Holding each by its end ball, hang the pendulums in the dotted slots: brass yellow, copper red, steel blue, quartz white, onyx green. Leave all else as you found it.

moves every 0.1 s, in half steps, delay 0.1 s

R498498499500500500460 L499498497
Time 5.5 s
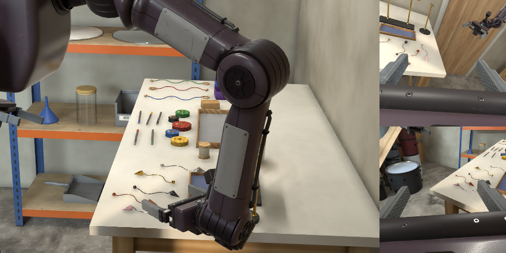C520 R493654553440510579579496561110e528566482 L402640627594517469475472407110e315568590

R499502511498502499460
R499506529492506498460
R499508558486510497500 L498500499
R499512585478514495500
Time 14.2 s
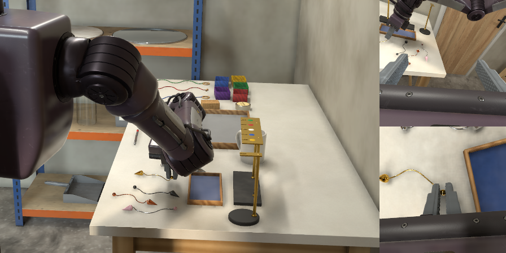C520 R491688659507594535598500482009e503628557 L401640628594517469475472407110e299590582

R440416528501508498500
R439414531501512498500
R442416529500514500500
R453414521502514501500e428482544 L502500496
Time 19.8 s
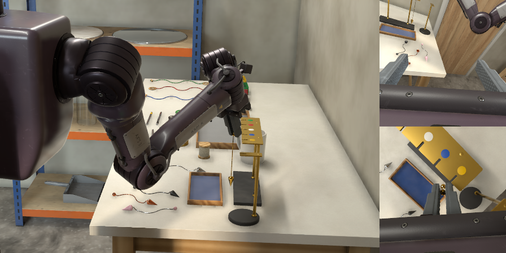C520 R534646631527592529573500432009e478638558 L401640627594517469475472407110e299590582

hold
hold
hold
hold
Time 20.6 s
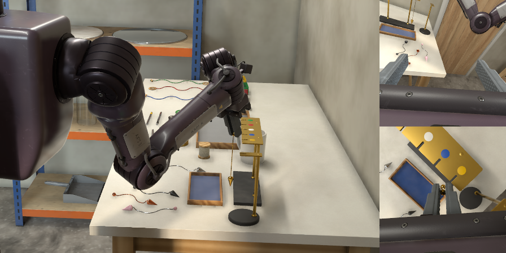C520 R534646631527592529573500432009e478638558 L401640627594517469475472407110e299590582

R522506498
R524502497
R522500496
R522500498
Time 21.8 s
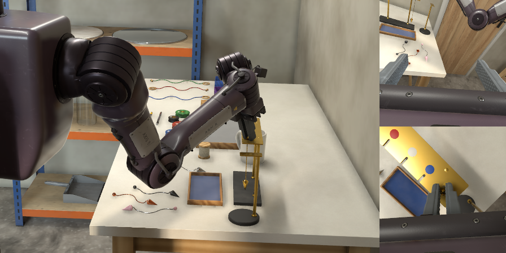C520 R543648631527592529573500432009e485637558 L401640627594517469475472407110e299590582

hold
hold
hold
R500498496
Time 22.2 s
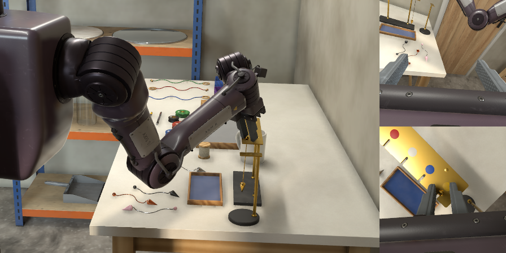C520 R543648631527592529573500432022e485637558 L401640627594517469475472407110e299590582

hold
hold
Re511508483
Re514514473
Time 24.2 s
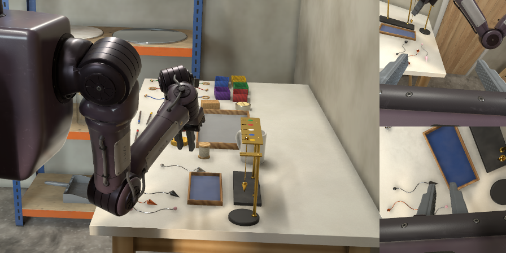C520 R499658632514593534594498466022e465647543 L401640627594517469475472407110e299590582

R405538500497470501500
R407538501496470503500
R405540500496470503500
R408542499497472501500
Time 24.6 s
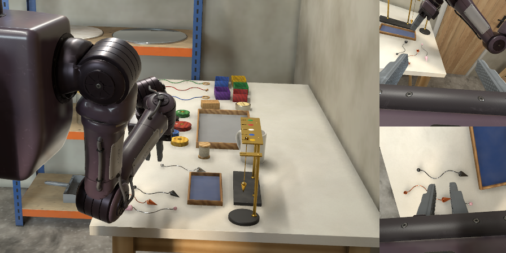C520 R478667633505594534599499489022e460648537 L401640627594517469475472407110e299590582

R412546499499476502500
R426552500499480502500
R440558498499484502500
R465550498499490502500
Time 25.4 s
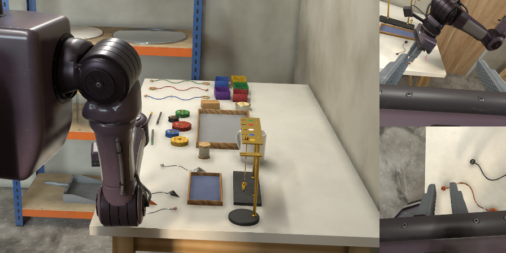C520 R453686633497595532599499512022e471650533 L401641627594517469475472407110e299590582

hold
hold
R503498499
hold
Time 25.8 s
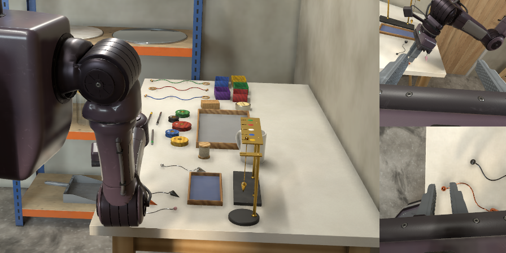C520 R453686633496595532599500512022e471650533 L401640627594517469475472407110e299590582

hold
hold
R503510499
R503522499
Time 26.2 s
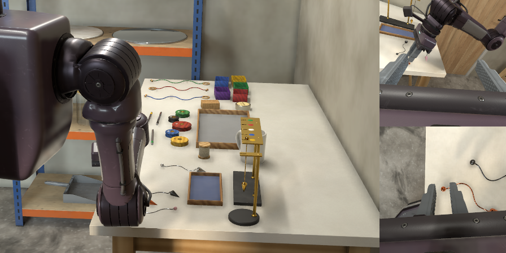C520 R454686634496595532599500512022e471650534 L401641627594517469475472407110e299590582

R503526499
R503526499
R501518498
R502512496
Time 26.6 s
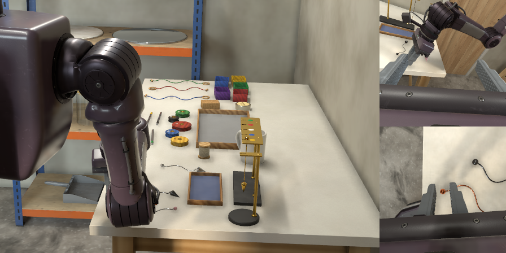C520 R454691634497595532599500512022e476649534 L401641627594517469475472407110e299590582

hold
hold
hold
R501498498500500500485
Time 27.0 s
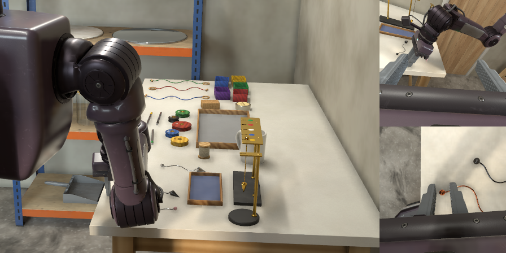C520 R454693634497595532599500512022e478649533 L401640627594517469475472407110e299590582

hold
hold
hold
hold
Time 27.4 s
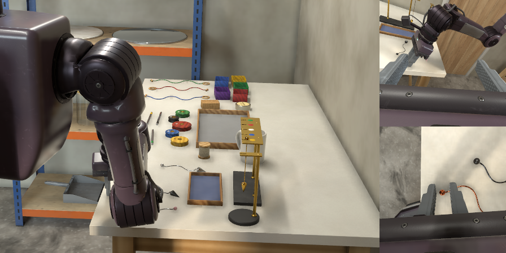C520 R454693634497595532599499512018e478649533 L401641627594517469475472407110e299590582

hold
hold
R501500498502500501497
hold
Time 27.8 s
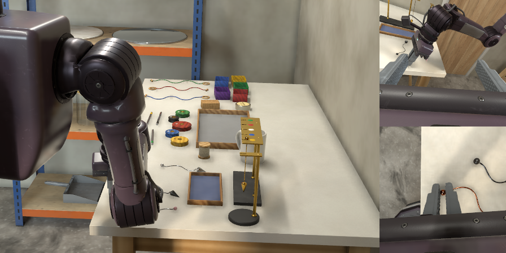C520 R454693634497595532599500512009e478649533 L401641627594517469475472407110e299590582

hold
hold
hold
hold
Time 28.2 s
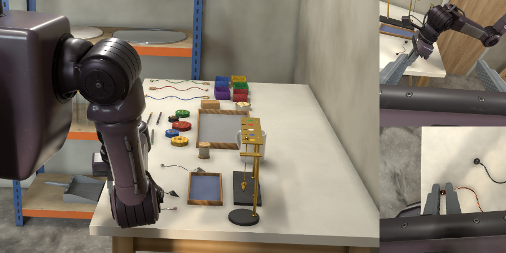C520 R454693634496594533599500512009e478649533 L401640627594517469475472407110e299590582

hold
hold
hold
hold
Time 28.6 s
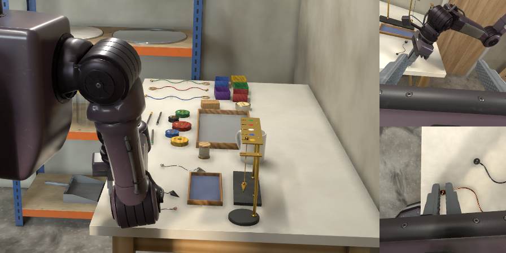C520 R454693634496594533599500512009e478649533 L401641627594517469475472407110e299590582

Re512494515
Re528488528
Re535484532
Re539480534
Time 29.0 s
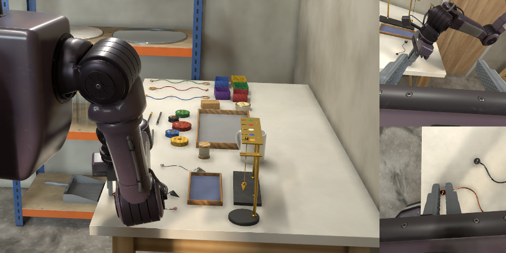C520 R454693634496594533599500512009e481648535 L401641627594517469475472407110e299590582

R501498498e542476536
Re545472535
Re545470535
Re545466535
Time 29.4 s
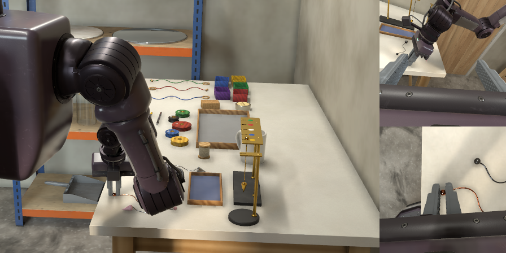C520 R454693634497594533599500512009e491643542 L401640627594517469475472407110e299590582

Re544462537
Re544460537
Re540458536
Re535454536
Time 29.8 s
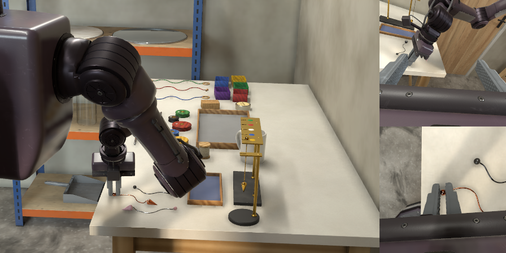C520 R454693634497594533599500512009e501636549 L401641627594517469475472407110e299590582

Re533452535
Re529450535
Re524450535
Re520448535
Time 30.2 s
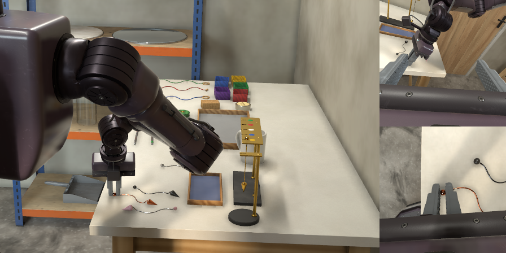C520 R454693634497594533599499512009e509625556 L401640627594517469475472407110e299590582

Re516448535
Re512448533
Re507446533
Re505444534
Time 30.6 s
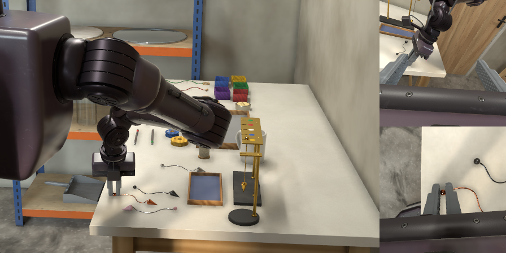C520 R454693634497594533599500512009e513614563 L401641627594517469475472407110e299590582

Re500444534
Re497446532
R499500497e490446533
R502498496e490448528
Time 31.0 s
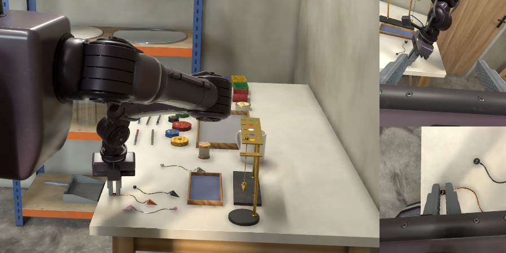C520 R454693634496594533599500512009e514601570 L401641627594517469475472407110e299590582

R505488496e496462516
R509476496
R522454489500502500500
R536434483500504500500
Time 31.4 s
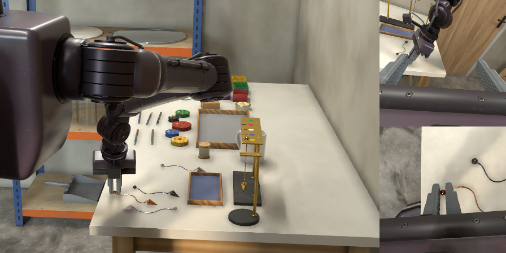C520 R455691634496594533599500512009e514593573 L401641628594517469475472407110e299590582

R550420477502506501500
R561416473503510499500
R564414472503512499500
R563414474503514499500e540456453
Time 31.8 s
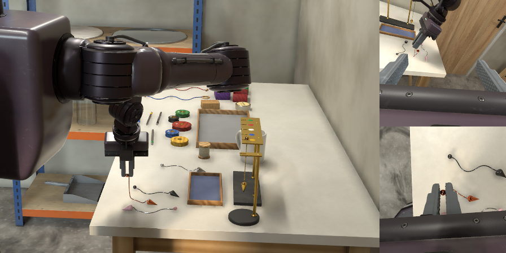C520 R465674629498594534600500507009e524585565 L401640627594517469475472407110e299590582

R561414482504518497500e532452460
R557416491505518498500e523458465 Le504500505
R552426504504518500500
R550440517503518499500
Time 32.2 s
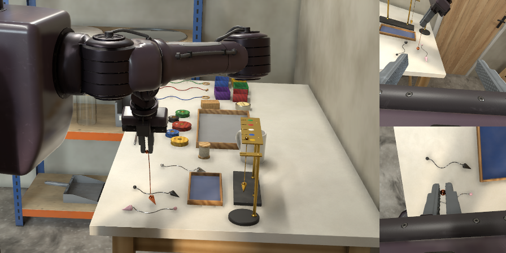C520 R478655626503593538600499495009e532575554 L401640627594517469475472407110e299589583

R553456532505518498500
R562480541505518498500
R573492550505518498500
R582496554505518498500
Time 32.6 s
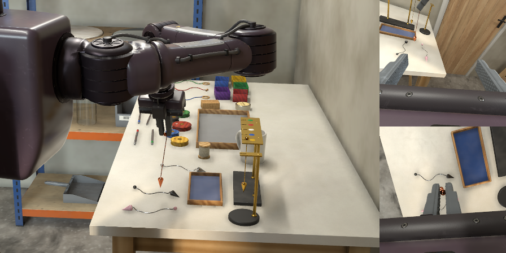C520 R490646632509591540598499481009e534572551 L401640627594517469475472407110e299590582

R588498557505518498500
R589498558505518498500
R587498559505516498500
R585496558505516498500
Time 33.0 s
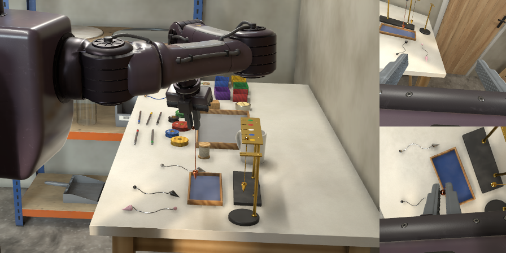C520 R509646645515590541595499467009e534573552 L402640627594517469475472407110e299590582

R579496552505516498500
R569498545504514500500
R558498537503510499500
R545498530504506497500
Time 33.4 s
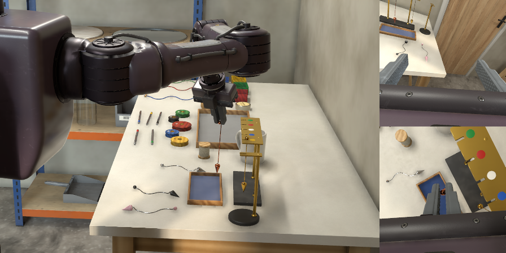C520 R527646657520589541590500457009e531574557 L402641627594517469475472407110e299590582

R532498521
R520496513
R511496506
hold
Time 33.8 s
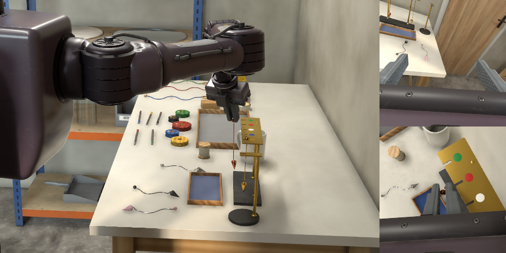C520 R535646663522588542589500454009e529574560 L402640627594517469475472407110e299590582

hold
hold
hold
hold
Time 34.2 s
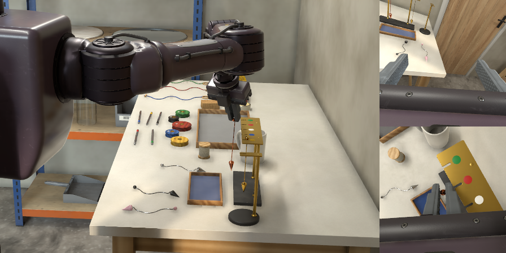C520 R535646663522588542589500454009e529574560 L401640627594517469475472407110e299590582

R497498496
hold
R497498496
hold
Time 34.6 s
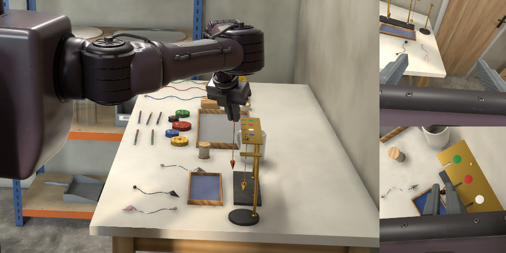C520 R535646663522588542589500454009e529574560 L401640627594517469475472407110e299590582

hold
hold
R506500497
R513504498
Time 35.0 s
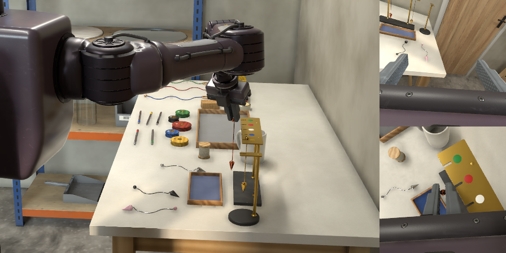C520 R535646663522588542589500454009e529574560 L401640627594517469475472407110e299590582

R518504496
R520502497
R520500497
R518498496
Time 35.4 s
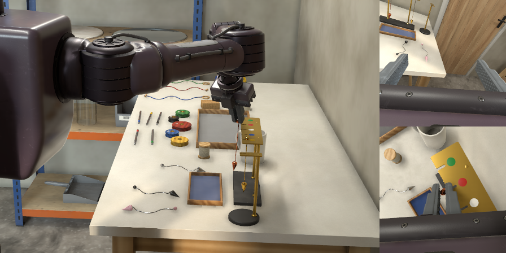C520 R538647663522588542589500454009e529575559 L402640627594517469475472407110e299590582

R515498497
R514500498
R508500497
R502500496500500500513
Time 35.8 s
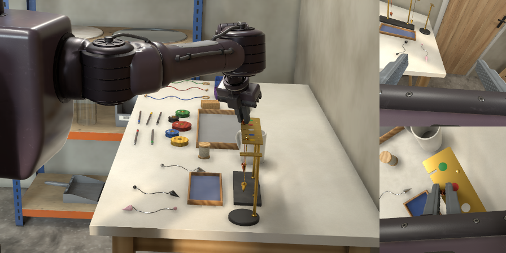C520 R542647663522588542589500454009e529575559 L402640627594517469475472407110e299590582

hold
hold
R499498497
hold
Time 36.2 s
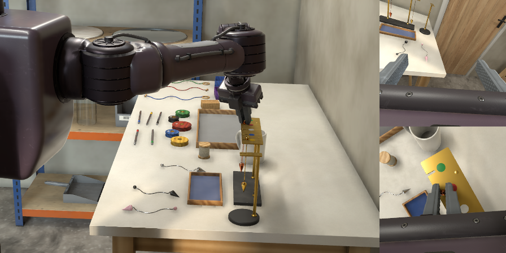C520 R543647663522588542589500454009e529575559 L402640627594517469475472407110e299590582

hold
hold
hold
hold
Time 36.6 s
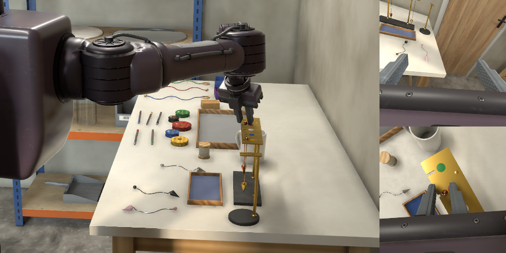C520 R543647663522588542589500454022e529575559 L402640627594517469475472407110e299590582

R496482498
R488470501
R467480512500498500500
R444504521500494500500
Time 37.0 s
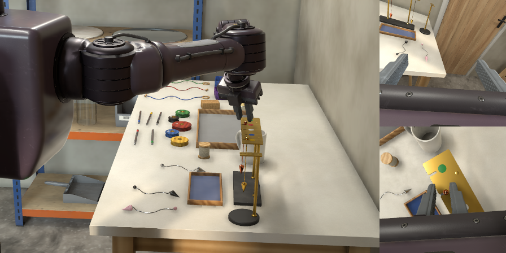C520 R542644663522588542589500454022e529574559 L402640627594517469475472407110e299590582

R430528527500490500500
R421544531502486501500
R415550533503484499500
R415550533503482499500
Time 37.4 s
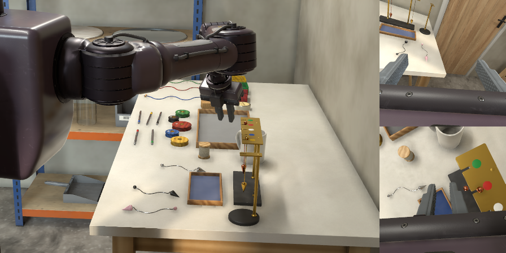C520 R527649669519588544592500461022e525576565 L401641627594517469475472407110e299590582

R416548531502482501500
R416548531502482501500
R415548533503482499500
R418550532501482498500
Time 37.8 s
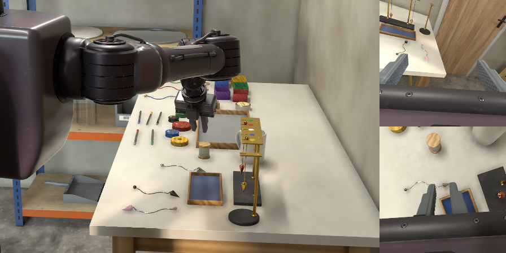C520 R509661677513587547596500473022e517582573 L401640627594517469475472407110e299590582

R419552530500484500500
R424556528502484501500
R435562525503486499500
R451562517503490499500
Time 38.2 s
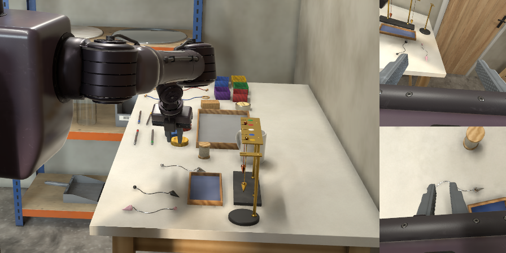C520 R491673684507587548599500486022e504589581 L401641627594517469475472407110e299590582

R469550507
R490532502
R499514497
hold
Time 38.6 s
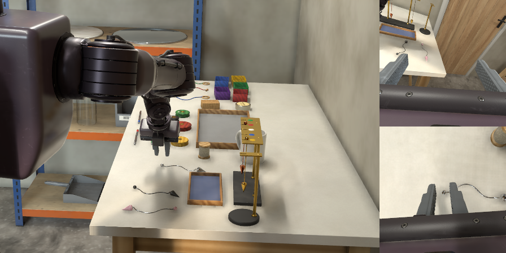C520 R483685688505587549600500491022e493595584 L401641628594517469475472407110e299590582

hold
hold
hold
hold
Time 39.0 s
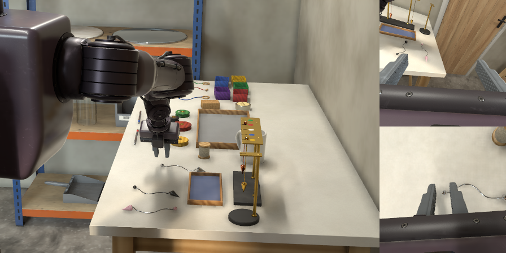C520 R483685688505587550600500491022e493596584 L401640627594517469475472407110e299590582

hold
R503496495
hold
hold
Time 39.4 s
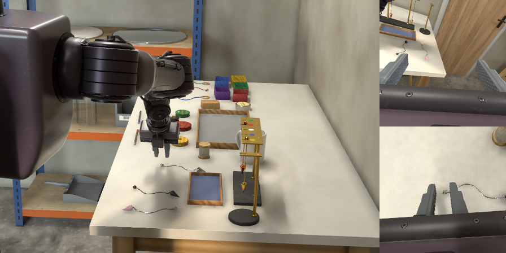C520 R483685688505587550600500491022e493596584 L401641627594517469475472407110e299590582

R503498495
hold
hold
R500510496
